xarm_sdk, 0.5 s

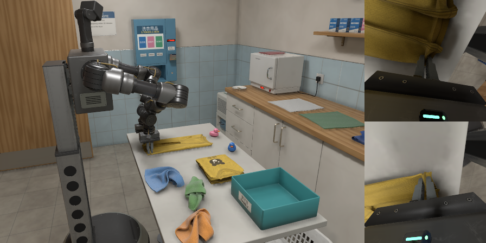R 318 -61 816, 0 7 -100, -100 1 0, 7. L 321 74 817, 0 -7 -100, -100 1 0, 7. Base. Camera 36 -1542 1533, 29 89 -34, 95 -32 -2
right.set_servo_cartesian([318.5, -60.5, 816.5, -179.8, 4.1, -90.5])
right.set_gripper_position(56)
left.set_servo_cartesian([320.6, 74.2, 816.6, -179.8, -4.0, -90.8])
left.set_gripper_position(51)
base.move(0.0, 0.0, 0.0)

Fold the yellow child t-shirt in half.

right.set_servo_cartesian([293.5, -61.0, 826.5, -179.8, 4.1, -90.5])
right.set_gripper_position(43)
left.set_servo_cartesian([295.6, 74.1, 826.5, -179.8, -4.1, -90.8])
left.set_gripper_position(47)
base.move(0.1, 0.0, 0.0)
